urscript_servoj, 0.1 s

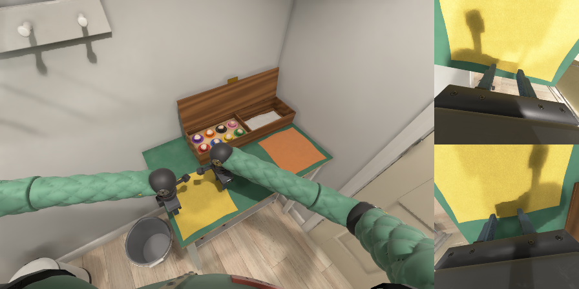R joints 32 26 -65 111 40 -99 127, 562 3 36, 0 -1 -100, 85 53 0, 44. L joints 41 54 -85 129 -134 81 18, 445 193 35, 0 0 -100, -85 -53 0, 44. Torso joints 839. Base. Head 2 50. Camera 137 7 813, 64 2 -77, 4 -100 0
servoj([0.5668, 0.4588, -1.1385, 1.9349, 0.7049, -1.7350, 2.2087]) # right
rq_move(152) # right
servoj([0.7142, 0.9488, -1.4764, 2.2447, -2.3431, 1.4123, 0.3219]) # left
rq_move(152) # left
set_torso([0.839])
set_base([0.000, 0.000, 0.0000])
set_head([0.0350, 0.8723])

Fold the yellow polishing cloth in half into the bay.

servoj([0.5540, 0.4568, -1.1446, 1.9130, 0.6888, -1.7100, 2.1976]) # right
servoj([0.6994, 0.9399, -1.4833, 2.2203, -2.3617, 1.3950, 0.3161]) # left
set_base([0.000, 0.000, 0.0002])
